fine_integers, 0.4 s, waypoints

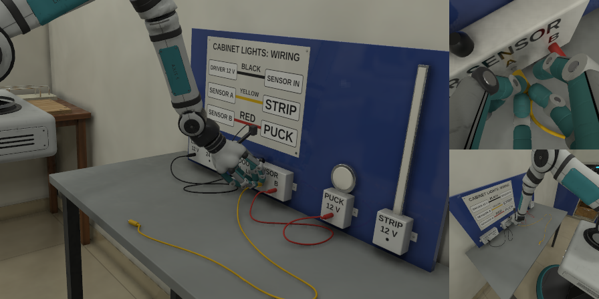R 710 -78 865, 64 -29 -71, -76 -18 -62, 6, tips 0 -10 144, 26 -9 147, 9 7 145, -9 8 146, -27 -9 147. Base. Camera -113 -912 1301, 62 73 -29, 77 -64 5
71008,-7803,86469,-19732,18405,-10613,649,0,-974,14396,2644,-865,14657,934,743,14477,-897,806,14569,-2701,-875,14676,0,0,0

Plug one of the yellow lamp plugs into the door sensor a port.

71359,-7903,86373,-19340,17944,-11105,0,0,-1030,14405,2643,-864,14647,445,615,14281,-445,417,14259,-2646,-869,14667,-2,-4,-1
